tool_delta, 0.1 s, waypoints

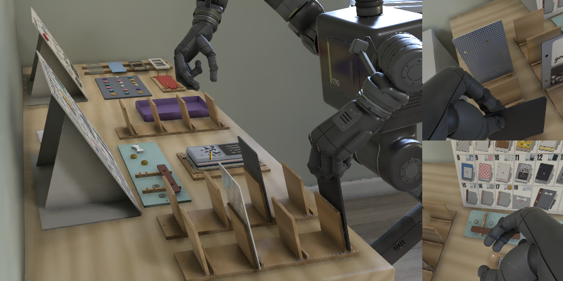R -18 318 1312, 38 74 -56, -92 32 -22, 26, tips 15 26 124, 23 67 126, 6 68 126, -10 40 66, -21 39 59. L 196 384 939, 6 93 37, 94 -18 30, 0, tips 15 -39 125, 25 -51 126, 7 -52 124, -10 -40 64, -21 -39 57. Base. Camera 531, 0 33 94, 100 0 0

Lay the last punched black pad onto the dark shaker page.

R500500500500500500499t500500500i500500499r500500500l500500500 L586539483499500500500t506457475i494519491m498516490r500500495l501499497 B500500500
